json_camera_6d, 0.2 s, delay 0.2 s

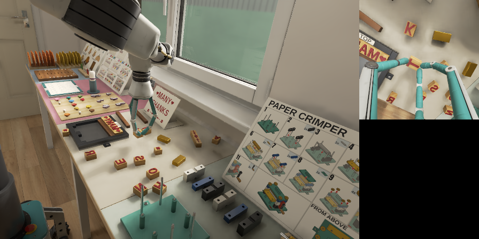R -148 47 860, -9 89 44, 63 40 -67, 24, tips 0 -37 199, 8 5 199, -7 5 200. Base. Camera 495, 9 -89 -44
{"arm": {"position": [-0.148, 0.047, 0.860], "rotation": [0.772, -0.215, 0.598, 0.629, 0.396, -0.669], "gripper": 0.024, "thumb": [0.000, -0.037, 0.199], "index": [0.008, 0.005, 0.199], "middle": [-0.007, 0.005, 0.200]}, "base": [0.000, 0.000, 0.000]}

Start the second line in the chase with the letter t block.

{"arm": {"position": [-0.222, 0.026, 0.858], "rotation": [0.991, 0.128, -0.050, -0.101, 0.430, -0.897], "gripper": 0.009, "thumb": [0.000, -0.024, 0.197], "index": [0.004, -0.003, 0.196], "middle": [-0.003, -0.004, 0.197]}, "base": [0.000, 0.000, 0.000]}
